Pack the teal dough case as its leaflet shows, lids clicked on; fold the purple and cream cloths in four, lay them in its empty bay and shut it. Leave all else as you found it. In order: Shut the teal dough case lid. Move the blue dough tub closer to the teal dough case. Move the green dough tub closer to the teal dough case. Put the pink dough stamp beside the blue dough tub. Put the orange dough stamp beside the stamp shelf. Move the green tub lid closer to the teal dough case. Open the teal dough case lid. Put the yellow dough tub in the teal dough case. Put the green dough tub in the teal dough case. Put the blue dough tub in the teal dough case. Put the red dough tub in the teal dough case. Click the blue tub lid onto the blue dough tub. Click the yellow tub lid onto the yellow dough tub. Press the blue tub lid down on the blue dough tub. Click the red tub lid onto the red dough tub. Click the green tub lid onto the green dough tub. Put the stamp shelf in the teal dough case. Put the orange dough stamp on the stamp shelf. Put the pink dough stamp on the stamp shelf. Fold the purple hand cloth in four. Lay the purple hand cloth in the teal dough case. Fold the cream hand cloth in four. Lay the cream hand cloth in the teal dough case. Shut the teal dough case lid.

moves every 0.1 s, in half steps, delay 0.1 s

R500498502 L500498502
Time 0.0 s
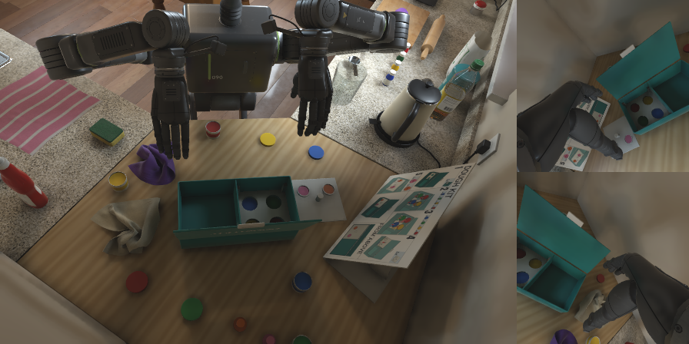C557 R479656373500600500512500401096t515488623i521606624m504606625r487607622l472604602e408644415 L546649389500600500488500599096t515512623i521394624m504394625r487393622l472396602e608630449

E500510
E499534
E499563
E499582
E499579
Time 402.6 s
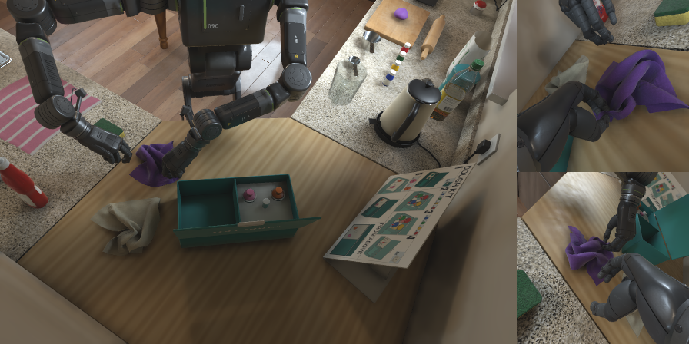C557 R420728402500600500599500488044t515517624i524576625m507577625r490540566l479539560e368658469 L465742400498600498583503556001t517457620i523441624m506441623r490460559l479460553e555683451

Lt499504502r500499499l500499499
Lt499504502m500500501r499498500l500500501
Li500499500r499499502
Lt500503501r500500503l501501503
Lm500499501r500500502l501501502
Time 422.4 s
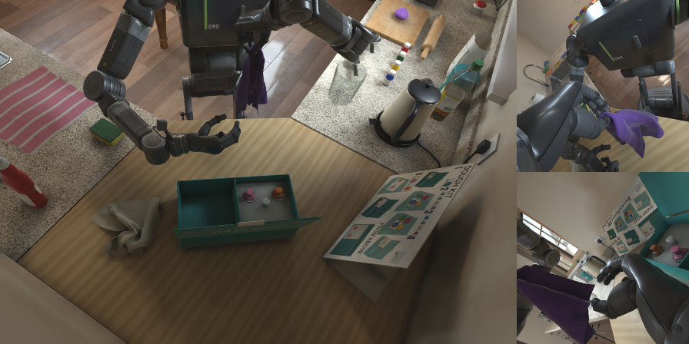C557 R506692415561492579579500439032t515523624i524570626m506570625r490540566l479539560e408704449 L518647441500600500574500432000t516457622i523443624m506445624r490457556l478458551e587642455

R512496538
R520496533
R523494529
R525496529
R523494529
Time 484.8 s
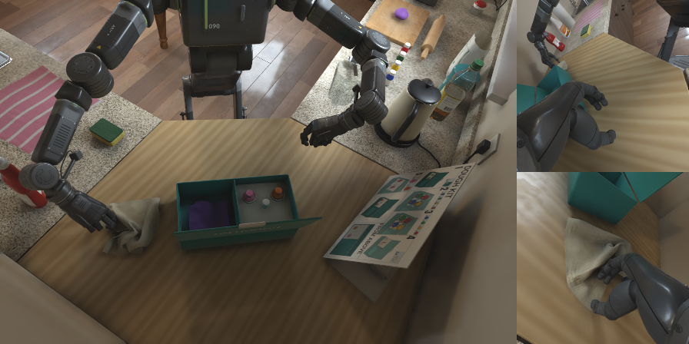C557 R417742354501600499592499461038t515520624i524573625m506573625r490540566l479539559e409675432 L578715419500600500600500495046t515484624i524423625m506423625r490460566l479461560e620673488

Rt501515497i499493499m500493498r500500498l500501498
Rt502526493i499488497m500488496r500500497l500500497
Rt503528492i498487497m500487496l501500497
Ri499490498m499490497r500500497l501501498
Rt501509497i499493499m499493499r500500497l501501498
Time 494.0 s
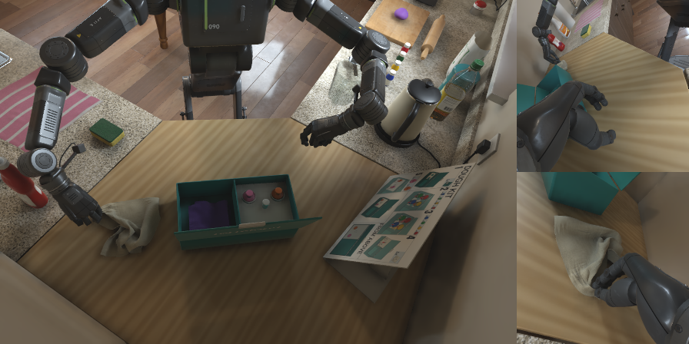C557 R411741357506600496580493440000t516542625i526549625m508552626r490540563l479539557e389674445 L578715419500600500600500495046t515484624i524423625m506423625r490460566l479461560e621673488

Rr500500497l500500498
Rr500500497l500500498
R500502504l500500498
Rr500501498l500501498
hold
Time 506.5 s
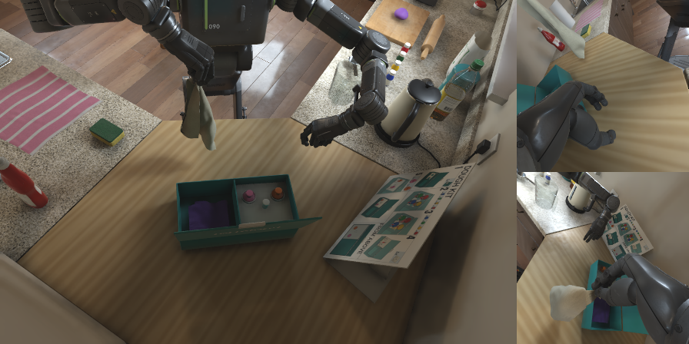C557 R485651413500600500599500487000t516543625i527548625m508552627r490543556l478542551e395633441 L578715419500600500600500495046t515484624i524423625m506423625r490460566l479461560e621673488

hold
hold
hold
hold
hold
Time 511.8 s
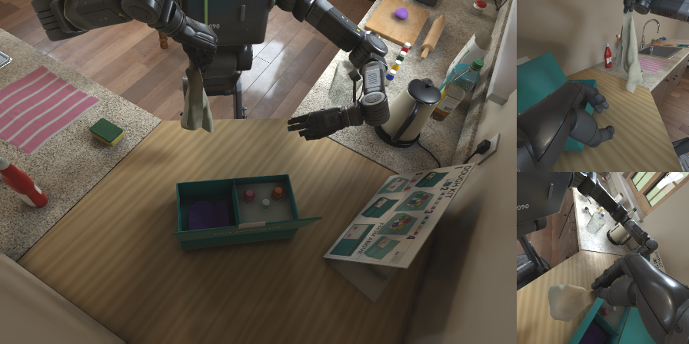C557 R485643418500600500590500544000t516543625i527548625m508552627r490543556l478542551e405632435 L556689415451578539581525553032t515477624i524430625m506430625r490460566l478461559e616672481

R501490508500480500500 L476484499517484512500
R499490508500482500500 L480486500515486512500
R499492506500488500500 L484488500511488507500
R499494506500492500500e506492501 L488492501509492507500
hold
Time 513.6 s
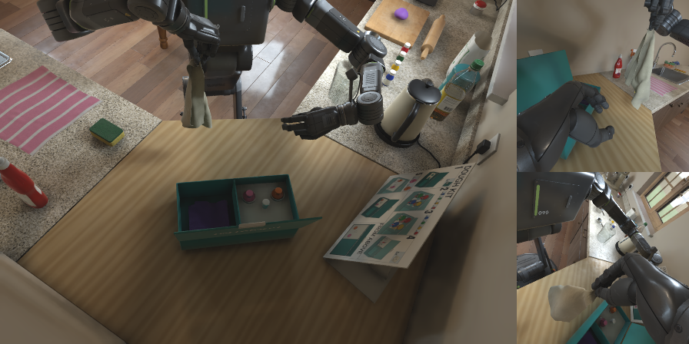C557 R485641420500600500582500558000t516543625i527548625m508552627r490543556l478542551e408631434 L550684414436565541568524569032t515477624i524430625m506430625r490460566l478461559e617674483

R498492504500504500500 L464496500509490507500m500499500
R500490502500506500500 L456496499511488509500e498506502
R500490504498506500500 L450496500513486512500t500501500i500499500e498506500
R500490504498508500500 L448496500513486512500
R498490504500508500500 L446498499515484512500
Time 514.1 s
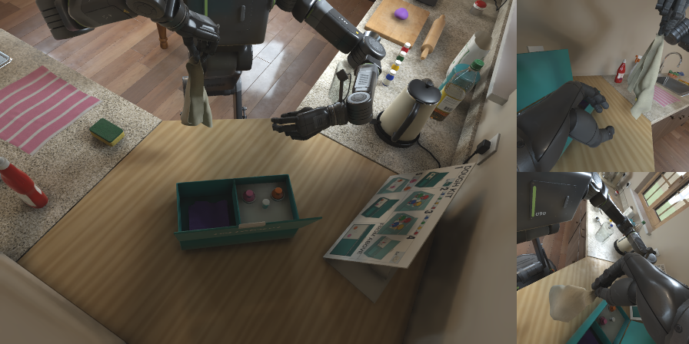C557 R485639420500600500584500555000t516543625i527548625m508552627r490543556l478542551e408630434 L541684413429558541562522576033t515477624i524429625m506429625r490460566l478461559e617675483

R498488504500508500500 L446496499515484512500
R500488504500506500500 L446498499515484512500
R500490504500506500500 L448496500513486512500
R500490504500506500500 L448496500513486512500
R500490504500508500500 L448496500515484512500
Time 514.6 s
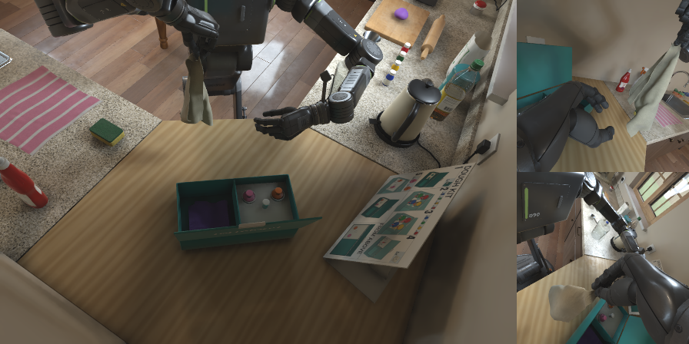C557 R485637420500600500587500550000t516543625i527548625m508552627r490543556l478542551e407629435 L528683412420546538550518585034t515477624i524429625m506429625r490460566l478461559e615678483

R500490504500508500500 L446496499515484512500e495500493
R500490504500508500500 L446496499513484512500
R500490504498508500500 L446496499513486512500
R498490502498506500500 L448498500515486512500
R498488504500506500500 L448498500515486512500
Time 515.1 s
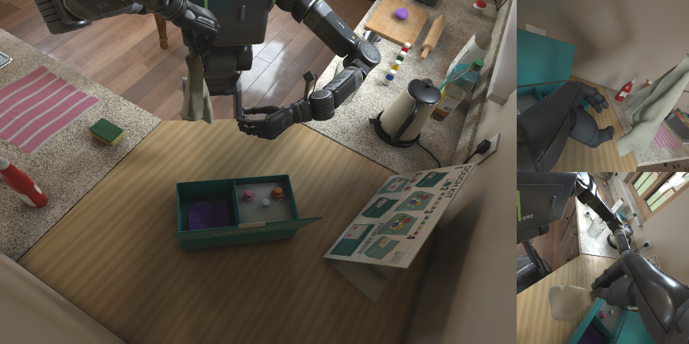C557 R485635420500600500590500544000t516543625i527548625m508552627r490543556l478542551e407627436 L515682411411534532537512592034t515477624i524429625m506429625r490460566l478461559e614679481

R500488504500508500500 L448496500515484512500
R500488504500508500500 L447496502513484510500
R500490504500506500500 L451496502511486509500
R500492504500506500500 L456496501511488509500
R500494504 L466496500509490507500
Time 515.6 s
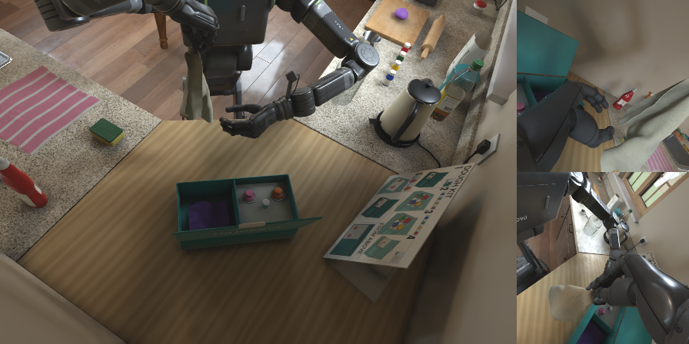C557 R484633421500600500592500539000t516543625i527548625m508552627r490543556l478542551e406626436 L503682411406522524526504597034t515477624i524429625m506429625r490460566l478461559e611678477

R500494502500504500500 L478498501505492505500
L488498503
hold
R502498504 L500496502500500500500
L502498502
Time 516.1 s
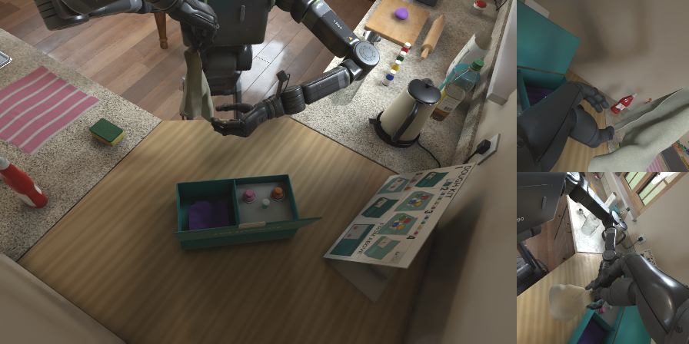C557 R484632421500600500593500537000t516543625i527548625m508552627r490543556l478542551e406626437 L497681410404518520520501598034t515477624i524429625m506429625r490460566l478461559e610675474

hold
hold
hold
hold
hold
hold
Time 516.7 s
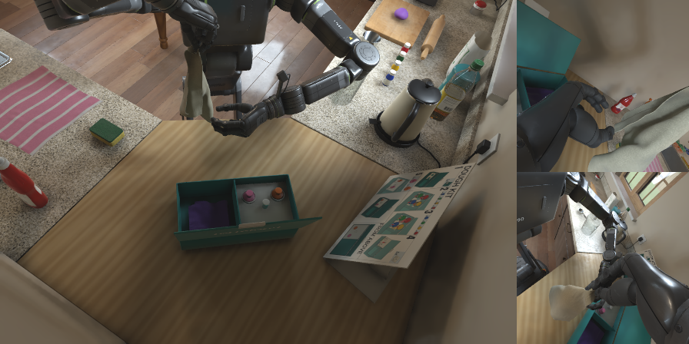C557 R484632421500600500593500537000t516543625i527548625m508552627r490543556l478542551e406626437 L497681410404518520520500598034t515477624i524429625m506429625r490460566l478461559e610675474

hold
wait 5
L498498504
L493498505
L489500509
L487500510
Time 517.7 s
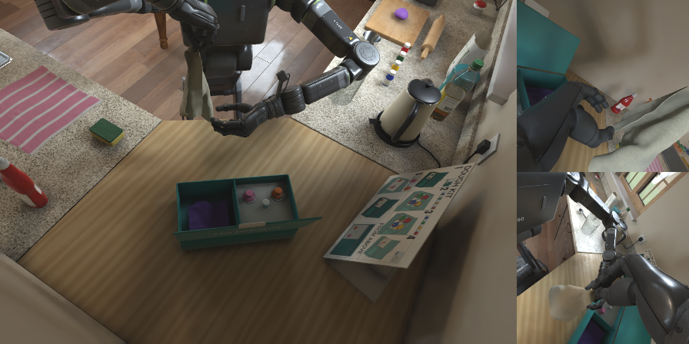C557 R484632421500600500593500537000t516543625i527548625m508552627r490543556l478542551e406626437 L497681410404518520520500598034t515477624i524429625m506429625r490460566l478461559e610674474

L484500512502500500500
L480500512
L478502511
L478502511
L479502510
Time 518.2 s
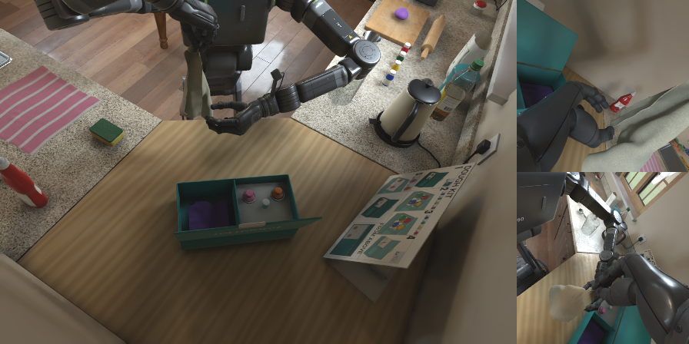C557 R484632421500600500593500537000t516543625i527548625m508552627r490543556l478542551e406626437 L493682413404518520521499598034t515477624i524429625m506429625r490460566l478461559e608671471

L479502510
L479502510
L479502510
L479500508
L479502508
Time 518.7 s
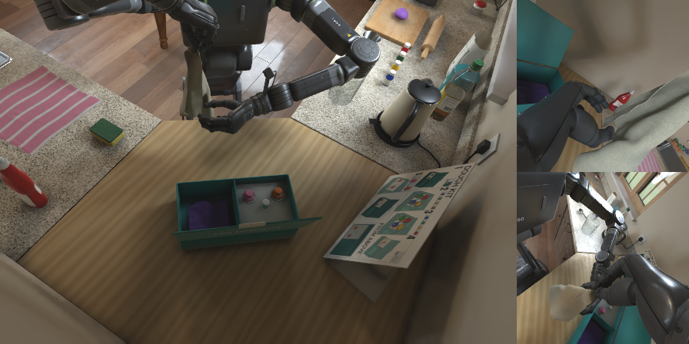C557 R484632421500600500593500537000t516543625i527548625m508552627r490543556l478542551e406626437 L488683414404517520521499598034t515477624i524429625m506429625r490460566l478461559e606667468

L479500506
L481502506
L485500504
L491500505
L496498503
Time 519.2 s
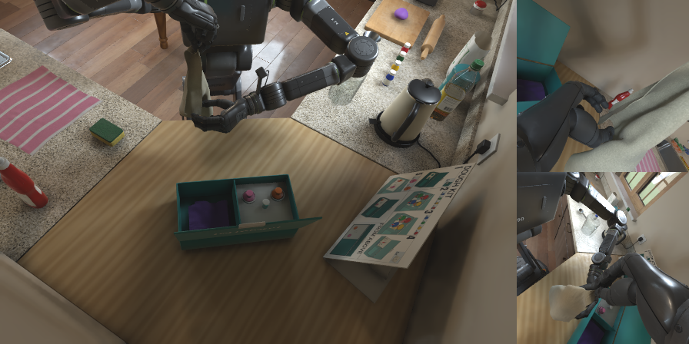C557 R484632421500600500593500537000t516543625i527548625m508552627r490543556l478542551e406626437 L483684415404518520521499598034t515477624i524429625m506429625r490460566l478461559e603663464

hold
hold
hold
Lt500496500i500505500m500505500
hold
Li500505500m500505500
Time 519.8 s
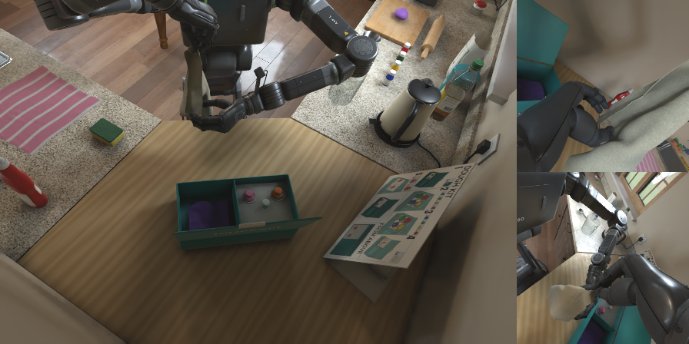C557 R484632421500600500593500537000t516543625i527548625m508552627r490543556l478542551e406626437 L483684415404518520521499598029t515476624i524431625m506431625r490460566l478461559e602662464

Lt500497500i500505500m500505500
Lt500497500i500505500m500505500
Lt500497500i500505500m500505500
Lt500497500i500505500m500505500
Lt500497500i500505500m500505500
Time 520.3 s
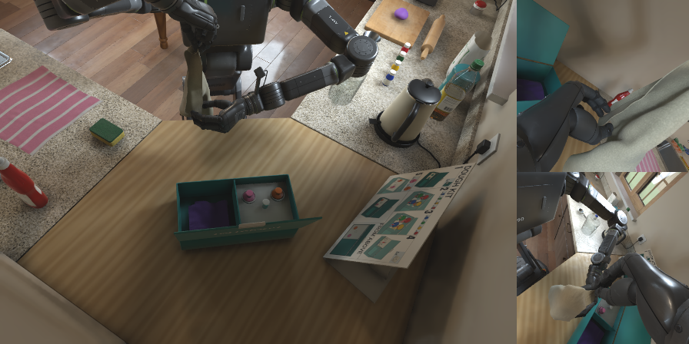C557 R484632421500600500593500537000t516543625i527548625m508552627r490543556l478542551e406626437 L483684415404518520521499598017t515471624i524439625m506439625r490460566l478461559e602662464

Lt500496500i500505500m500505500
Lt500496500i500505500m500506500
Lt500496500i500505500m500506500
Lt500496501i500506500m500506500
Lt500496500i500506499m500506499
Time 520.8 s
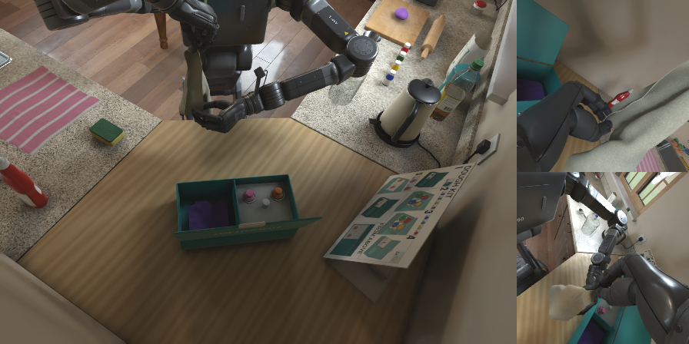C557 R484632421500600500593500537000t516543625i527548625m508552627r490543556l478542551e406626437 L483684415404518520520499598003t515466624i524447626m506448626r490460566l478461559e602662464

Lt500495500i500506499m500505500
Lt500494500
Lt500493499m500503499
Lt500491497i498503499m499505497
Lt501480493i497509497m499510494r500500497l501500498
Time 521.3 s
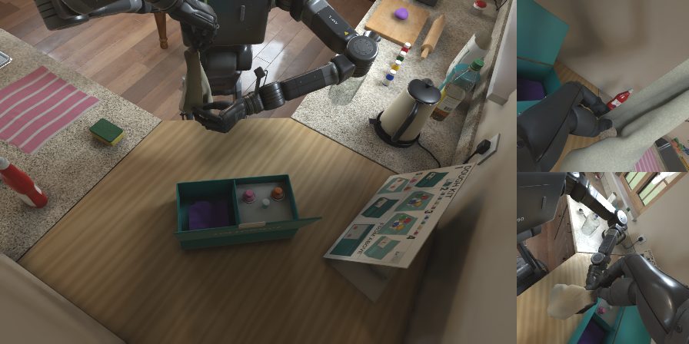C557 R484632421500600500593500537000t516543625i527548625m508552627r490543556l478542551e406626437 L483684415404518520520499598000t515464626i525450625m507451627r490460566l478461559e602662464

Lt503471487i495514494m498514491
Lt503467485i495515493m497516490r500500497l501500497
Lt503467485m496515491r500500497
Lr500500497l501500498
Lr500500497l500500498
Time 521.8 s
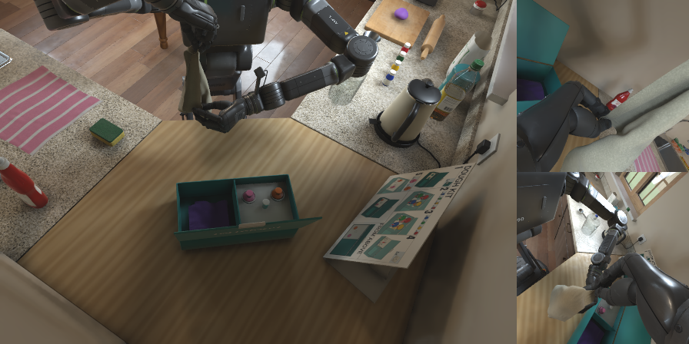C557 R484632421500600500593500537000t516543625i527548625m508552627r490543556l478542551e406626437 L483684415404518520520499598000t514463625i522451625m506453625r490460562l479461556e602662464

Lr500500497l500500498
Ll500500498
Lr500499497l500499498
Ll500499498
hold
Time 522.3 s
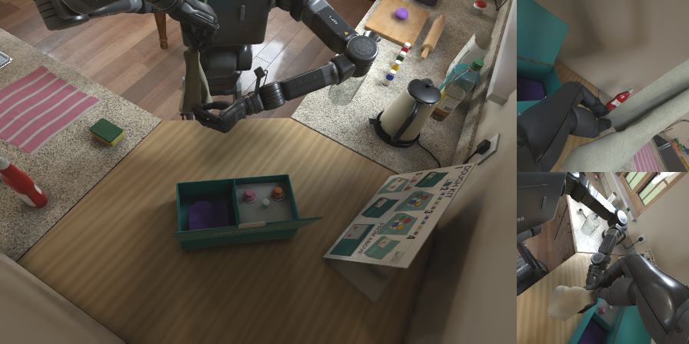C557 R484632421500600500593500537000t516543625i527548625m508552627r490543556l478542551e406626437 L483684415404518520521499598000t514463625i522450625m506453625r490460558l479460553e602662464

Lr500499499l500499499
Ll500499499
Lr499499499
Lr499499499l500499499
Lr500499499
Lr500499499
hold
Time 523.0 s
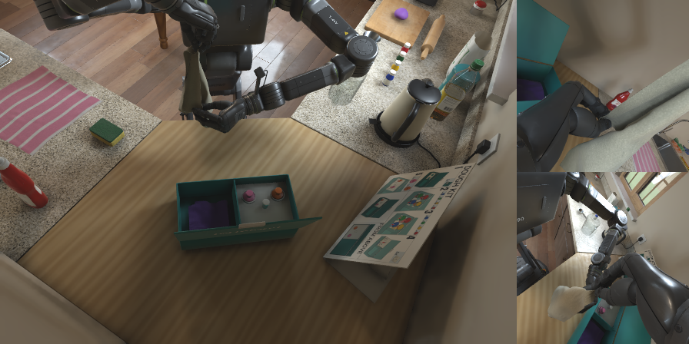C557 R484632421500600500593500537000t516543625i527548625m508552627r490543556l478542551e406626437 L483684415404518520520499598000t514463625i522450625m506453625r490458556l478458551e602662464

hold
Lr500499500
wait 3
R500498502 L504498502498500498500
R498498502500502500500 L510498503498500496500
R494500499500506500500 L516496502499500490500
R492502497500508500500 L520496502499498488500
R493506495500508500500 L524494503498498484500
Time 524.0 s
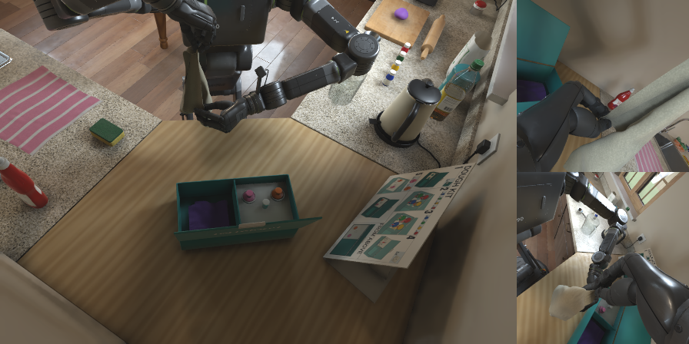C557 R484632420500600500593500536000t516543625i527548625m508552627r490543556l478542551e405626437 L484684415404520520520499598000t514463625i522450625m506453625r490457556l478458551e603660464

R491508495500510500500 L528496503496498481500
R491508495500510500500 L530494500496498479500
R491508495500510500500 L530496500496498479500
R491510495500508500500 L528496501498498480500
R491512495498510500500 L528496501498498480500
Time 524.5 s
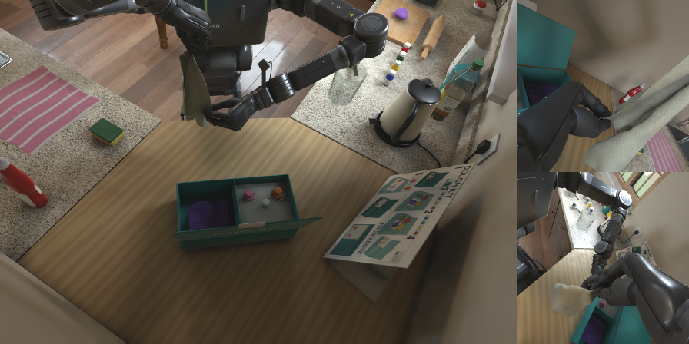C557 R481635418500600500596500528000t516543625i527548625m508552627r490543556l478542551e402628438 L491684415408535518518498598000t514463625i522451625m506453625r490457556l478458551e604643466

R491514495498510500500 L528494501498498480500
R491516495500510500500 L528494501497498477500
R493516495500508500500 L526494503497498477500
R493518495500510500500 L526494501496498479500
R495518495500510502500e487502508 L526494501498498480500
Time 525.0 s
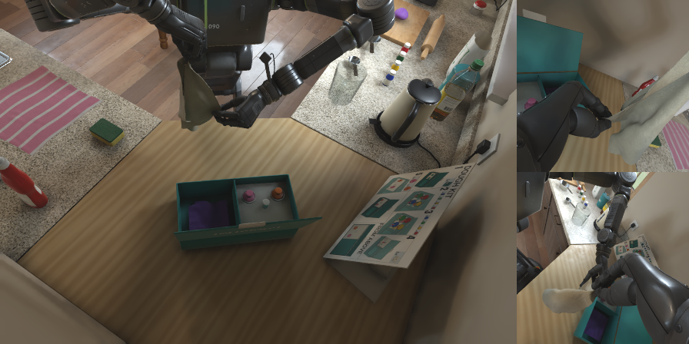C557 R479638416500600500598500521000t516543625i527548625m508552627r490543556l478542551e399630439 L497684414415550515516497599000t514463625i522451625m506454625r490457556l478458551e601626469

R495520495500510502500 L526494501498498480500
R495520493500508500500 L524492501498498480500
R495520495500508500500 L524492501498498480500
R497522496500510500500 L522492503496498479500
R497522494498510500500 L522492503496498479500
